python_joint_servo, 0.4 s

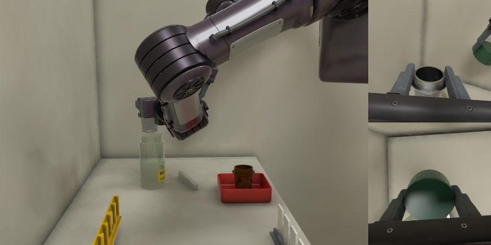R joints 117 40 -131 97 -51 -3 -160, 610 -232 238, 42 -1 -91, -74 -58 -34, 69. L joints 57 44 -99 103 34 -15 -120, 590 6 248, 80 -60 -5, -60 -80 1, 48. Torso joints 808. Base. Camera -86 1004 414, 49 -85 -18, -87 -49 -1
right.servo_j([2.048, 0.698, -2.290, 1.692, -0.883, -0.055, -2.795])
right.gripper.move(0.069)
left.servo_j([0.993, 0.763, -1.733, 1.790, 0.595, -0.270, -2.091])
left.gripper.move(0.048)
torso.move(0.808)
base.move(0.000, 0.000, 0.000)

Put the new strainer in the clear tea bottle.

right.servo_j([2.050, 0.699, -2.290, 1.695, -0.884, -0.056, -2.794])
right.gripper.move(0.059)
left.servo_j([0.981, 0.588, -1.717, 1.621, 0.585, -0.287, -2.079])
left.gripper.move(0.043)
